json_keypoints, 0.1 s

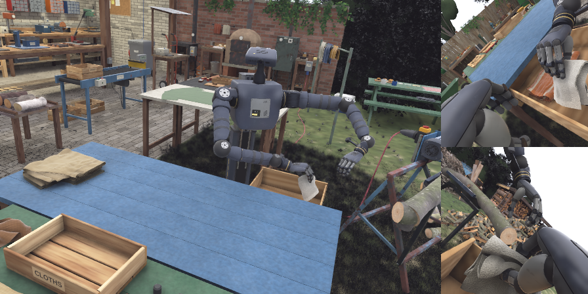R 447 213 811, 32 56 -77, 37 67 64, 5, tips 22 31 125, 22 53 126, 5 48 125, -12 47 122, -27 49 109. L 521 358 882, 9 -24 -97, -35 90 -26, 52, tips 15 -13 124, 21 -80 125, 4 -81 125, -12 -81 122, -28 -83 109. Base. Camera 1848 -765 1621, -88 28 -38, 26 96 9
{"right": {"points": [409.1, 145.5, 903.1, 442.4, 204.5, 803.3, 451.6, 221.1, 819.2], "thumb": [22.0, 30.5, 125.1], "index": [21.7, 52.7, 126.4], "middle": [5.2, 47.8, 124.7], "ring": [-12.4, 47.2, 121.7], "little": [-27.1, 49.0, 109.4]}, "left": {"points": [509.7, 387.1, 998.3, 507.9, 390.9, 873.0, 533.6, 325.7, 891.6], "thumb": [15.1, -13.1, 123.8], "index": [20.9, -80.4, 125.1], "middle": [4.4, -80.8, 125.1], "ring": [-12.5, -80.6, 122.0], "little": [-27.8, -83.2, 109.5]}, "base": [0.0, 0.0, 0.000]}

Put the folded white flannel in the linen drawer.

{"right": {"points": [409.3, 145.8, 901.1, 443.4, 206.2, 802.7, 450.8, 219.7, 815.5], "thumb": [20.8, 77.1, 100.8], "index": [17.7, 24.2, 111.2], "middle": [5.2, 37.2, 118.7], "ring": [-12.1, 47.7, 121.6], "little": [-27.5, 49.7, 109.3]}, "left": {"points": [509.7, 387.0, 998.3, 507.9, 390.9, 873.0, 533.7, 325.6, 891.7], "thumb": [15.2, -12.4, 123.9], "index": [20.8, -80.3, 125.1], "middle": [4.3, -81.2, 125.1], "ring": [-12.4, -80.8, 122.0]}}
